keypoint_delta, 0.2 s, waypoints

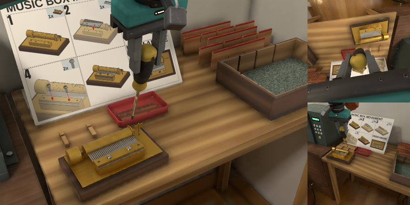R -19 275 529, -10 98 19, -82 3 -57, 33. Camera 524, -1 56 83, 100 2 0

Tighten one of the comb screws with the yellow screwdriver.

R415486507536505430552504440
